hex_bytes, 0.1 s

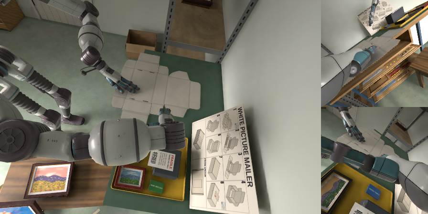R 95 748 287, -2 99 -11, 14 11 98, 119, tips 154 1 39, 38 177 120, 6 189 126. L -157 888 626, 22 97 -11, -92 24 31, 37, tips 73 -128 92, 37 -178 119, 7 -193 121. Base. Camera 1692, 11 86 50, 99 -12 0

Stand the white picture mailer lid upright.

800800800800800800000800800800800800800800800800800800800800800800B55800800800800800800800800800800800800
